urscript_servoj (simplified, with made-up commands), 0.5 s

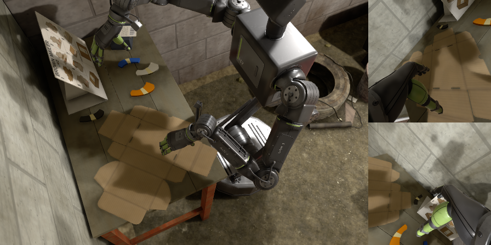R joints 100 41 -64 88 74 -95 34, 556 -210 1162, -3 -3 -100, 99 14 -4, 96, tips 15 -12 123, 21 106 124, 4 106 125, -13 107 122, -28 104 102. L joints 35 29 -37 122 34 -92 31, 447 96 889, -2 -4 -100, -93 37 1, 96, tips 15 12 123, 21 -106 124, 4 -106 125, -13 -107 122, -28 -104 102. Torso joints 395. Base. Camera 613 589 1995, -18 -45 -87, -91 41 -2
right: servoj([1.7384, 0.7113, -1.1177, 1.5296, 1.2829, -1.6600, 0.5944])
right: rq_move(0)
right: set_thumb([0.015, -0.012, 0.123])
right: set_index([0.021, 0.106, 0.124])
right: set_middle([0.004, 0.106, 0.125])
right: set_ring([-0.013, 0.107, 0.122])
right: set_little([-0.028, 0.104, 0.102])
left: servoj([0.6060, 0.5027, -0.6474, 2.1297, 0.5933, -1.6069, 0.5476])
left: rq_move(0)
left: set_thumb([0.015, 0.012, 0.123])
left: set_index([0.021, -0.106, 0.124])
left: set_middle([0.004, -0.106, 0.125])
left: set_ring([-0.013, -0.107, 0.122])
left: set_little([-0.028, -0.104, 0.102])
set_torso([0.395])
set_base([0.000, 0.000, 0.0000])

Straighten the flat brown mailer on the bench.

right: servoj([1.3714, 0.6430, -0.9643, 1.5376, 1.2455, -1.4985, 0.2129])
left: servoj([0.6025, 0.5018, -0.6461, 2.1304, 0.5908, -1.6061, 0.5461])
set_torso([0.396])
set_base([0.000, 0.000, 0.0002])
